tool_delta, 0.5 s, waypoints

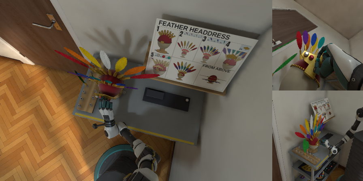R -167 978 252, 4 -3 100, -22 -98 -2, 6, tips 17 32 106, 19 61 109, 7 45 63, -10 43 56, -22 42 51. Base. Camera 1171, 1 96 28, 100 -1 0

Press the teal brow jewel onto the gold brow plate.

R500500500500500500512t499493500i499508499m500500506r500499503l500499503
